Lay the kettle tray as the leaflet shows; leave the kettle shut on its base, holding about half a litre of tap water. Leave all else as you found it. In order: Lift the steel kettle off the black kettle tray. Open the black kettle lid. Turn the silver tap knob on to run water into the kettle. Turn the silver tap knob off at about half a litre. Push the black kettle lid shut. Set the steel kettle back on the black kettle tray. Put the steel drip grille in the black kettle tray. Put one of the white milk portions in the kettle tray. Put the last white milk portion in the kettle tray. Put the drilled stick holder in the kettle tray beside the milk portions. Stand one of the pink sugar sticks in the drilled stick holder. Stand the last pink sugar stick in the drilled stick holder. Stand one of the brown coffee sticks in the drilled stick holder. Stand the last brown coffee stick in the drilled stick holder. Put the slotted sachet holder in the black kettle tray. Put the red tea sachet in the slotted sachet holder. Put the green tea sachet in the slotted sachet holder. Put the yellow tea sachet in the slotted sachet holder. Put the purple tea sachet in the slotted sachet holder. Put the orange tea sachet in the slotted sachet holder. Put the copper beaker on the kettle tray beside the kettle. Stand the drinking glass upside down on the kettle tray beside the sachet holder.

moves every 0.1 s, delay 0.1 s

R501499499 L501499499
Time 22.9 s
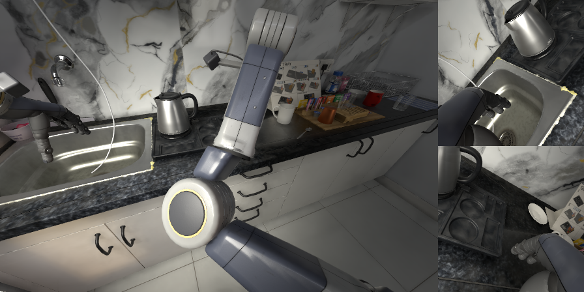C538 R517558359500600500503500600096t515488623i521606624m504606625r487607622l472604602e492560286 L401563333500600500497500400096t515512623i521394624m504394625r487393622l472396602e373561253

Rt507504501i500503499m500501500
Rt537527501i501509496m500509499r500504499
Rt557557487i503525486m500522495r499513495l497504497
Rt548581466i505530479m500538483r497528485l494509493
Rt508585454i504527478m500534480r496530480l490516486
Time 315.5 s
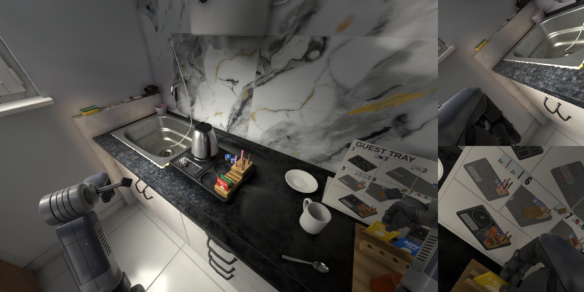C538 R640633315493599490560512579001t515539624i524555625m507555626r490540562l479539556e590630255 L403620335488597521548525416000t521456580i517452625m506456574r490460566l478461560e442640263

R485471509504501500500r500500497l500500498
R472477518507500499500
R461486525510500498500r500501497l500501498
R455495528512500499500
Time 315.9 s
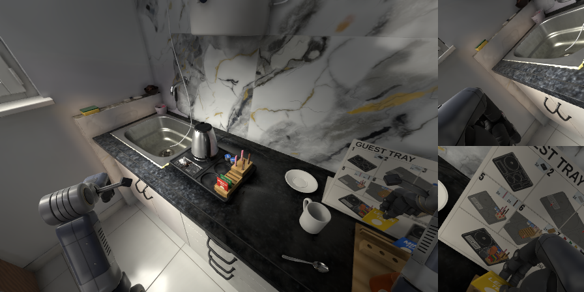C538 R632622321495600498561505579001t515539624i524555625m506555626r490540559l479539554e592628259 L402620335488597522548525416000t521456580i517452625m506456574r490460566l478461560e442640264

R454498529512500499500
R454498529512500498500r500501499l500501499
R454499529513500498500
R454499529513501499500
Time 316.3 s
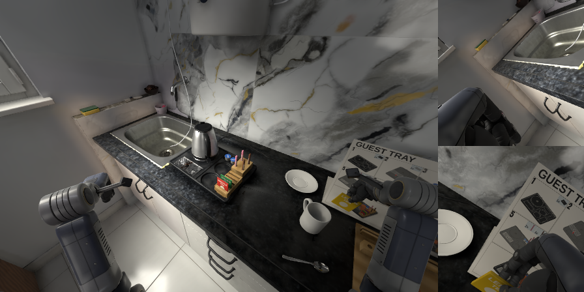C538 R612621334497599516561489579001t515539624i524555625m506555626r490541557l478541552e582633260 L403620335488597521548525416000t521456580i517452625m506456574r490460566l478461560e442640264

R454499528511501499500r499501499l500501499e482507497
R453499527509500499500
R452499526507500499500
R451498525505500500500
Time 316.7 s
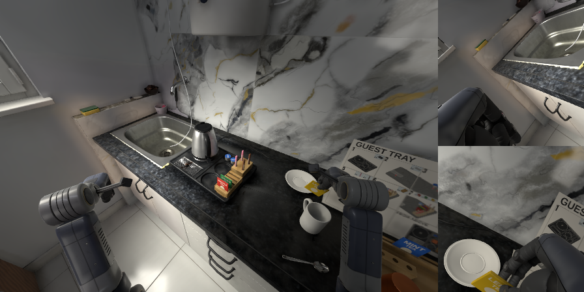C538 R592621347499595531561476575001t515539624i524555625m506555626r490542556l478542551e573637259 L403620335488597522548525416000t521456580i517452625m506456574r490460566l478461560e442640263

R450498523
R450498522500500500500
R449498520497500501500
R448498518495500502500
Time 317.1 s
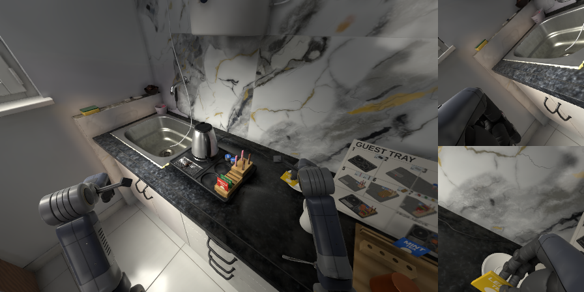C538 R570621358499594533561474575000t515539624i524555625m506555626r490542556l478542551e570636266 L403620335488597522548525416000t521456580i517452625m506456574r490460566l478461560e442640263

R448498517492501502500e494479542
R447498516490501502500
R447497514488500502500
R447497513487500502500
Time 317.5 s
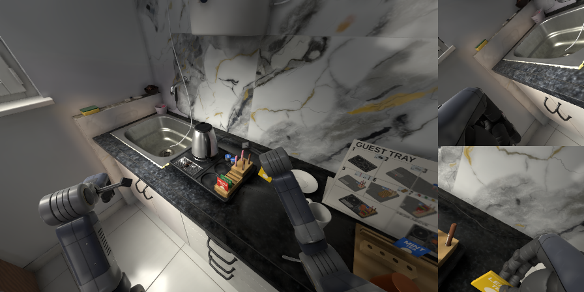C538 R546620365497598521563486576000t515539624i524555625m506555626r490542556l478542551e567627284 L403621335488597521548525416000t521456580i517452625m506456574r490460566l478461560e442640263

R446497513486500503500
R447498513486500503500
R448500512487500503500
R452505511488500503500
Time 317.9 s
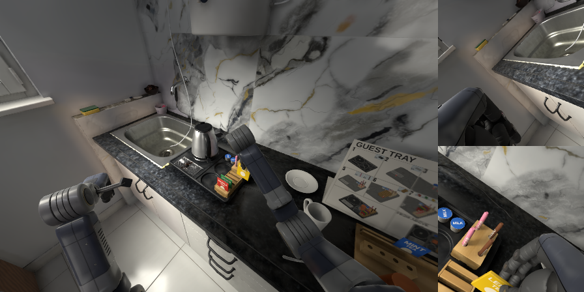C538 R523620370494600499563504577000t515539624i524555625m506555626r490542556l478542551e553614300 L403621335488597521548525416000t521456580i517452625m506456574r490460566l478461560e443640263

R470515507492500502500
R489523502
R500518499
hold
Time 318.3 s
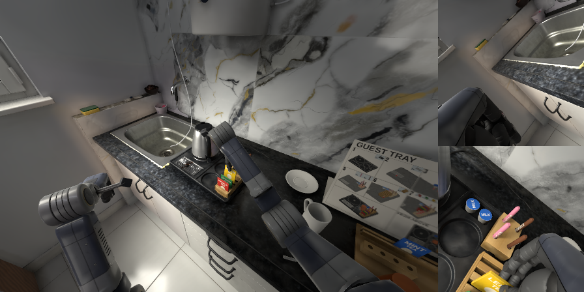C538 R511627372492599489563514576000t515539624i524555625m506555626r490542556l478542551e543608303 L403621335488597521548525416000t521456580i517452625m506456574r490460566l478461560e443640263

hold
R501500499500500500500
hold
R501500500500500499500
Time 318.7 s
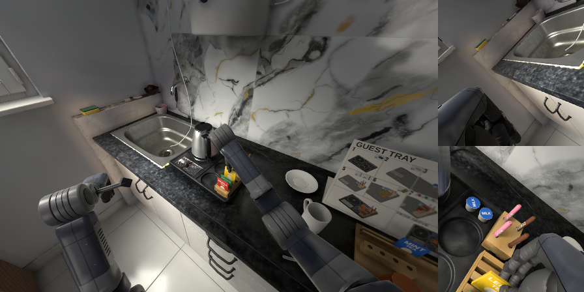C538 R512627372491599490563513576000t515539624i524555625m506555626r490542556l478542551e543609303 L403621335488597522548525416000t521456580i517452625m506456574r490460566l478461560e443640263

R499500501500498495500e500494504
R497502502500496492500
R497503502499497493500
R498505501498499496500
